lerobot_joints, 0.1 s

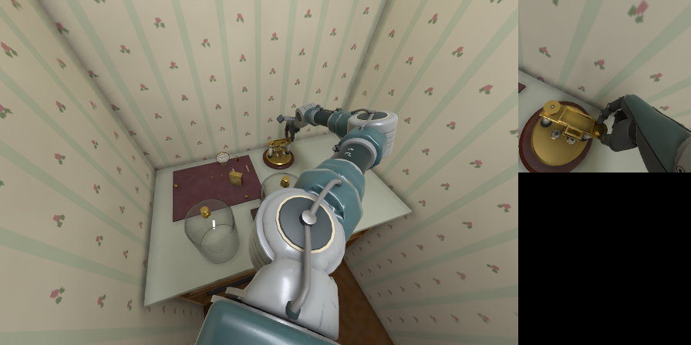R joints 99 117 -120 62 86 -33 17, 140 -823 136, 0 1 -100, 43 -90 -1, 2, tips 4 35 124, 25 60 125, 7 44 69, -10 41 62, -22 40 56. Torso joints 819. Base. Head -73 49. Camera 72 -83 698, 20 -63 -75, -95 -30 0
{"j1.pos": 99.0, "j2.pos": 117.0, "j3.pos": -119.6, "j4.pos": 62.5, "j5.pos": 86.4, "j6.pos": -33.2, "j7.pos": 16.6, "grip.pos": 2, "thumb_x.pos": 4.2, "thumb_y.pos": 35.3, "thumb_z.pos": 124.5, "index_x.pos": 25.2, "index_y.pos": 59.9, "index_z.pos": 124.7, "middle_x.pos": 6.9, "middle_y.pos": 44.4, "middle_z.pos": 69.2, "ring_x.pos": -10.0, "ring_y.pos": 40.9, "ring_z.pos": 61.9, "little_x.pos": -21.6, "little_y.pos": 40.4, "little_z.pos": 56.2, "t1.pos": 819.4, "forward.pos": 0.0, "left.pos": 0.0, "turn_left.pos": 0.0, "pan.pos": -72.5, "tilt.pos": 48.7}

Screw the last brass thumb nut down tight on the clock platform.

{"j1.pos": 99.0, "j2.pos": 117.0, "j3.pos": -119.5, "j4.pos": 62.6, "j5.pos": 86.2, "j6.pos": -33.2, "j7.pos": 16.8, "grip.pos": 0, "thumb_x.pos": 18.6, "thumb_y.pos": 49.8, "thumb_z.pos": 119.5, "index_x.pos": 20.0, "index_y.pos": 47.2, "index_z.pos": 118.8, "middle_x.pos": 6.9, "middle_y.pos": 44.4, "middle_z.pos": 69.2, "ring_x.pos": -10.1, "ring_y.pos": 40.8, "ring_z.pos": 61.1, "little_x.pos": -21.2, "little_y.pos": 40.4, "little_z.pos": 56.3, "t1.pos": 819.4, "forward.pos": 0.0, "left.pos": 0.0, "turn_left.pos": 0.0, "pan.pos": -72.5, "tilt.pos": 48.7}
